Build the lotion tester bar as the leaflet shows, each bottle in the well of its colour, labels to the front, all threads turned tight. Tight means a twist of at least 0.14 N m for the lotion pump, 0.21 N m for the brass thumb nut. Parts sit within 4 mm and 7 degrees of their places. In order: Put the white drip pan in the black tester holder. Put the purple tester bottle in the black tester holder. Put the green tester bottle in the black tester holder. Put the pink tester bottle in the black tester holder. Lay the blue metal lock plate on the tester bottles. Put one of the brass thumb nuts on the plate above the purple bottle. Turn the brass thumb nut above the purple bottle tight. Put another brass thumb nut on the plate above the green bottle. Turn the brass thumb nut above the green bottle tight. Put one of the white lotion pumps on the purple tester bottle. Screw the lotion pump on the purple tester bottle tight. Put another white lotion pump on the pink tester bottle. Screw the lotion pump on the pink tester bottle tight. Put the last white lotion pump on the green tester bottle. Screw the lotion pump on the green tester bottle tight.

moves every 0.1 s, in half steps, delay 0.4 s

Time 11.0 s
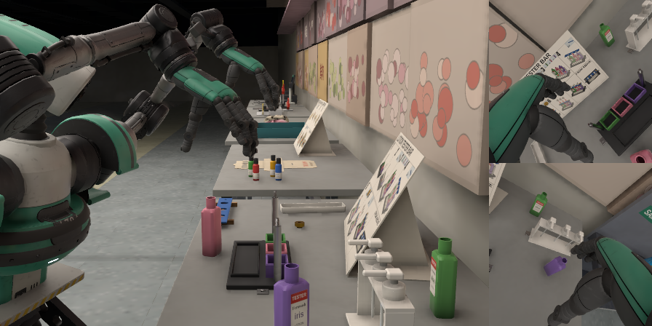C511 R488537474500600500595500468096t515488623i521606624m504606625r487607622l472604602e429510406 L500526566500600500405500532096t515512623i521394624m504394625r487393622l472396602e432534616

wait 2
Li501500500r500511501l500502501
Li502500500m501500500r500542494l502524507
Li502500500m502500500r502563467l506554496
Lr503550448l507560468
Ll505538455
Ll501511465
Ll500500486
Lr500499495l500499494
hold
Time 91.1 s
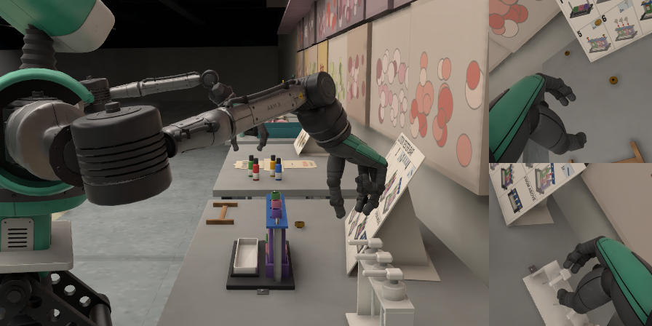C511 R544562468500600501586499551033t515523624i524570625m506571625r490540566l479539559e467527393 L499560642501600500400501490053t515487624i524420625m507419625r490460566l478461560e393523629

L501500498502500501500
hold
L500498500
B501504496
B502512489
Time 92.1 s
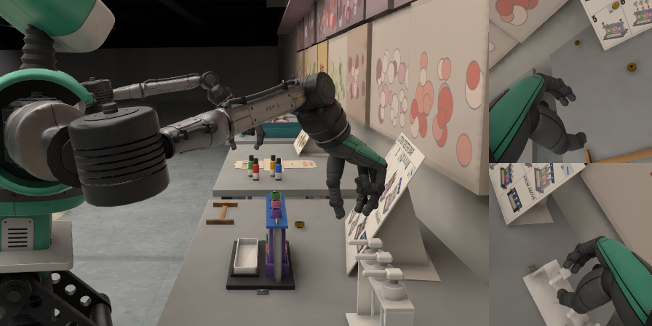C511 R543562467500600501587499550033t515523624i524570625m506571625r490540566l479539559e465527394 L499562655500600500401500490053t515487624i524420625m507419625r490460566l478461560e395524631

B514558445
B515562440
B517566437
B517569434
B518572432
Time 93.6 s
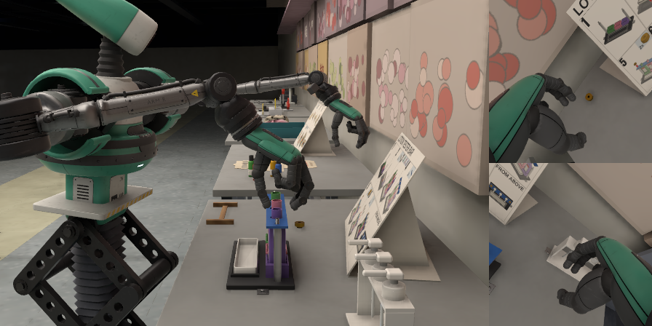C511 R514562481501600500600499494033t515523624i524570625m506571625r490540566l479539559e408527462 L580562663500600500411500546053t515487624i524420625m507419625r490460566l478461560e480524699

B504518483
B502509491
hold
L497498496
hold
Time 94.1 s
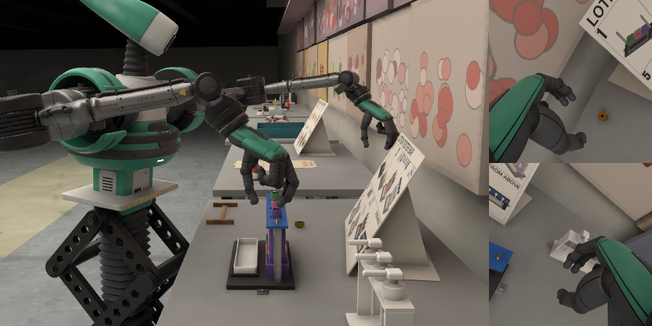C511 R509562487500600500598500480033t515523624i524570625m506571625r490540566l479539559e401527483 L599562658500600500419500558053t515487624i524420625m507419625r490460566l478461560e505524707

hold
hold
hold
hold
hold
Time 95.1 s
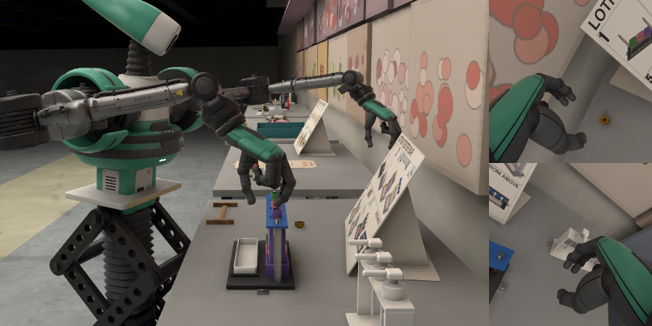C511 R508562487501600500598499479033t515523624i524570625m506571625r490540566l479539559e400527485 L601562656500600500420500559053t515487624i524420625m507419625r490460566l478461560e507524707

R528502632500470500500e563498503
R526508631500470500500e563496505
R526510631500468500500e572496510
R526514631500466500500e578500516
R527520629502466501500e584504521
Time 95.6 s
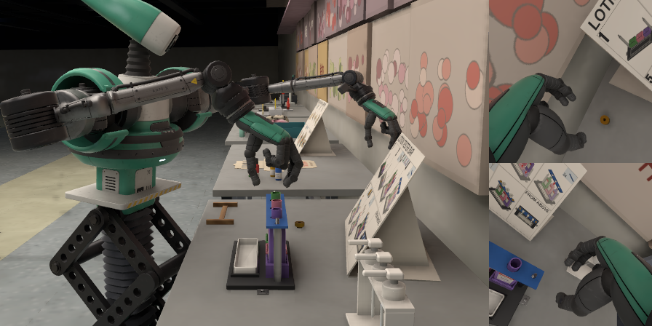C511 R512558509500600500600500495044t515517624i523576625m506576625r490540566l479539559e409527485 L601562656500600500420500559053t515487624i524420625m507419625r490460566l478461560e507524707

R527522629503466499500
R528526627501466498500
R525528628501466498500
R525530628500466500500e589514549
R526536626500466500500e587512557
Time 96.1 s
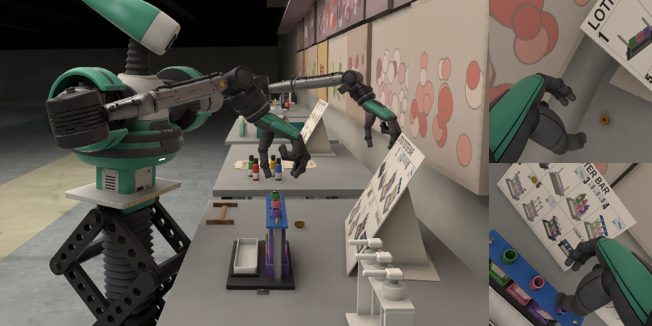C511 R520561542500600500597500524044t515517624i523576625m506576625r490540566l479539559e428526488 L601562656500600500420500559053t515487624i524420625m507419625r490460566l478461560e507524707

R527540625501466498500e583514564
R526544622501466498500e573520566
R523550620501468498500e570526575
R523558616501468498500e564532579
R523566611501470498500e556536584
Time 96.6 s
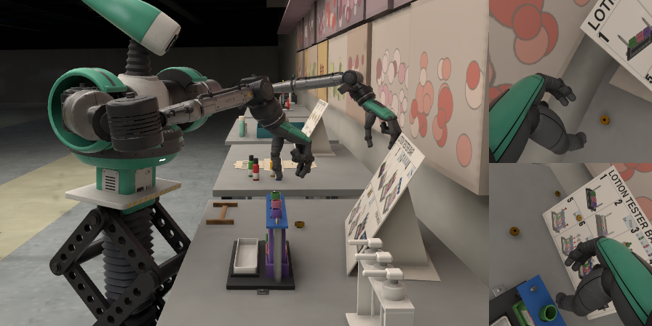C511 R527569575499600499586501551044t515517624i523576625m506576625r490540566l479539559e451529499 L601562656500600500420500559053t515487624i524420625m507419625r490460566l478461560e507524707

R520582600501472498500e545544580
R517588585501474498500e532546575
R511584554501480498500e517544553
R508568527501486498500
R503540506
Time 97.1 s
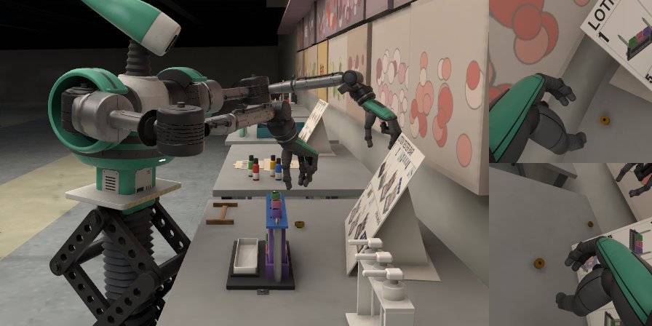C511 R533582605500600499568501574044t515517624i523576625m506576625r490540566l479539559e469536518 L601562656500600500420500559053t515487624i524420625m507419625r490460566l478461560e507525707

R501516498
hold
hold
hold
R500516500
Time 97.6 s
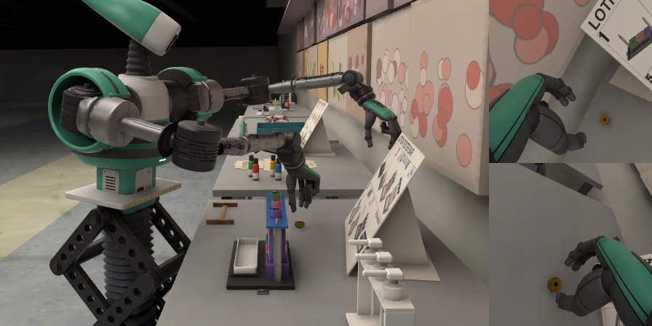C511 R536600618500600499555501584044t515517624i523576625m506576625r490540566l479539559e473545531 L601562656500600500420500559053t515487624i524420625m507419625r490460566l478461560e507524707

R502534501502498501500
R500546500
R500542500t500503500i500498500m500497500
R500536500t500508501i500493501m500491500
R500524500t500512500i500489500m500488500
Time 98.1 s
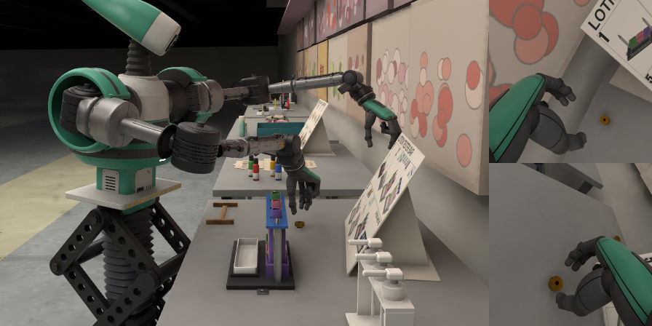C511 R536603618500600500555500583044t515517624i523576625m506576625r490540566l479539559e473546531 L601562656500600500420500559053t515487624i524420625m507419625r490460566l478461560e507524707

R497512501t500511500i500488500m500489500
Rt501504499i500497499m500497499
R500500500t501513496i499495498m500494497r500500498l500500498
Rt502524492i499491497m499489495r500500497
Rt502528489i499487496m499486494r500500497l501500497
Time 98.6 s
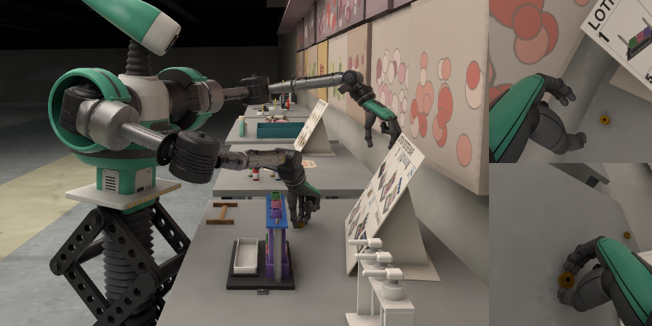C511 R536612618500600500554500584026t515526624i523568625m506566626r490540566l479539559e472551532 L601562656500600500420500559053t515487624i524420625m507419625r490460566l478461560e507524707

R500484500t501521493i499490497m500488495r500500497
R498458499500496500500t501518494r500500497l501501498
R499424490500490500500t501517495i498492498m500489496r500500497l501501498e506462485
R496398479499480502500t500517495r500500497l500500498e504450477
R494386458500474500500t500518494l500500498
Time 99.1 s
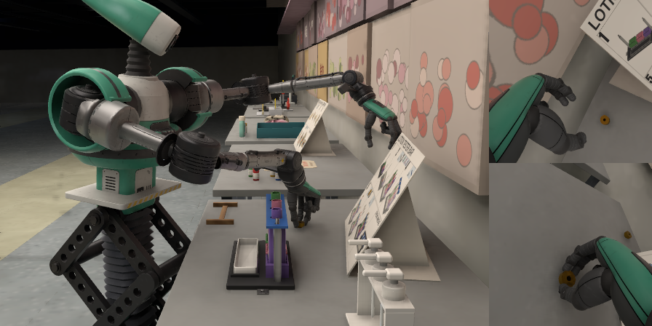C511 R536612618500600500554500584019t516531623i524564624m506565625r490540563l479539557e472551532 L601562656500600500420500559053t515487624i524420625m507419625r490460566l478461560e507524707

R487388438500468500500t501520493i499491497m499488495r500501497l500500498
R485400416499466502500t501522492l500501498
R481412403499464502500t501521493
R478426392499464502500
R475440383499462502500t501520493r499501499l500501499e467482448
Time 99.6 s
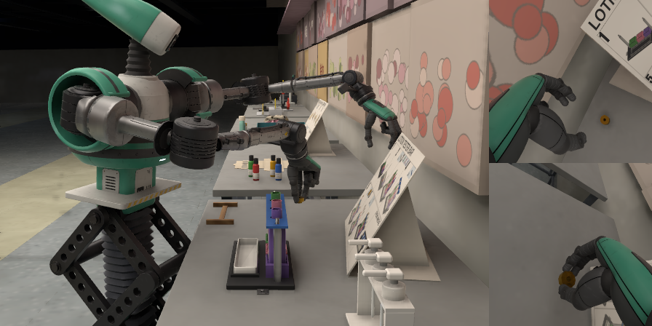C511 R535590612500600500542500591019t515530624i523564625m506565625r490540559l479540554e472543528 L601562656500600500420500559053t515487624i524420625m507419625r490460566l478461560e507524707

R477452377499462502500e465484451
R477460373499460502500t501519494m501489496r500501499e467486457
R475468372499460502500e468490462
R474476369499460502500e468494466
R474484369499462502500e471492470
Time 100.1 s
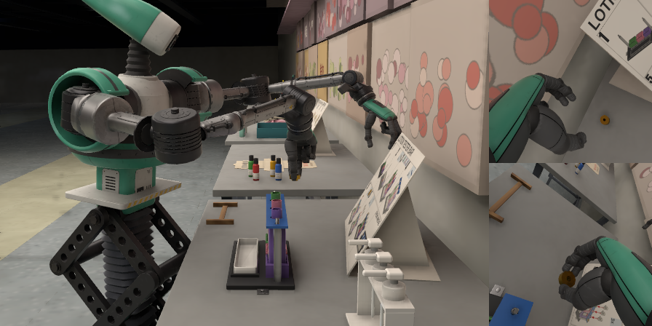C511 R530571586501600499512500599019t515530624i524563625m505565625r490542557l478541551e465537514 L601562656500600500420500559053t515487624i524420625m507419625r490460566l478461560e507524707

R472490368499462502500e473492474
R472498368499464502500t500518494i498493498m499489496r499501499e476492477
R472504368499464502500e478492481
R473512371499466502500e482490483
R474524374499468502500e484482484
